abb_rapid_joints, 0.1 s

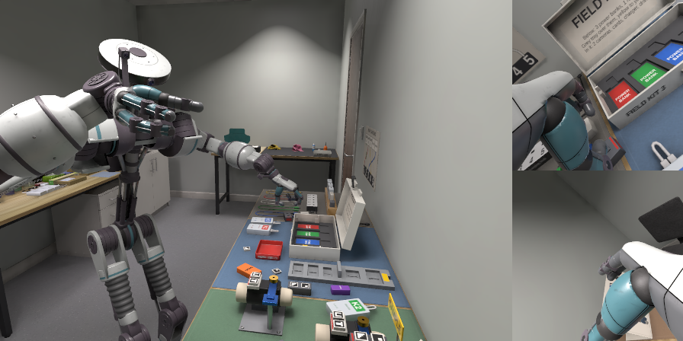R joints 73 65 -28 136 -150 85 -33, 669 -310 596, 87 46 -17, 44 -89 -13, 119, tips 21 -14 152, 30 130 154, 6 130 155. L joints 127 130 -127 129 38 -46 37, 344 640 85, 7 10 -99, -93 -36 -10, 28, tips 24 -25 133, 24 -92 135, 9 -54 92. Torso joints 521. Base. Camera 1140 -713 626, -58 78 -22, 80 60 0
T_ROB_R: MoveAbsJ [73.1,65.1,-28.3,135.6,-149.8,84.9,-33.2], vmax, fine, tool0;
T_ROB_R: g_MoveTo 119.0;
T_ROB_R: Set_thumb [21.4,-13.6,151.9];
T_ROB_R: Set_index [29.9,129.6,153.6];
T_ROB_R: Set_middle [5.8,130.2,154.5];
T_ROB_L: MoveAbsJ [126.6,130.4,-126.9,128.7,38.5,-46.2,37.4], vmax, fine, tool0;
T_ROB_L: g_MoveTo 28.1;
T_ROB_L: Set_thumb [24.4,-24.6,133.3];
T_ROB_L: Set_index [24.5,-91.9,135.0];
T_ROB_L: Set_middle [8.8,-54.2,92.4];
Set_torso [521.4];
Set_base [0.0,0.0,0.0];

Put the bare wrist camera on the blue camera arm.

T_ROB_R: MoveAbsJ [73.0,65.1,-28.4,135.6,-149.8,85.0,-33.2], vmax, fine, tool0;
T_ROB_R: Set_thumb [21.2,-13.5,151.9];
T_ROB_R: Set_middle [5.7,130.2,154.5];
T_ROB_L: MoveAbsJ [129.0,131.9,-127.9,127.3,37.7,-51.6,43.6], vmax, fine, tool0;
T_ROB_L: g_MoveTo 28.2;
T_ROB_L: Set_thumb [24.4,-24.3,133.3];
T_ROB_L: Set_index [24.3,-91.5,134.9];
T_ROB_L: Set_middle [8.8,-54.0,92.2];
Set_base [-0.2,0.1,0.0];
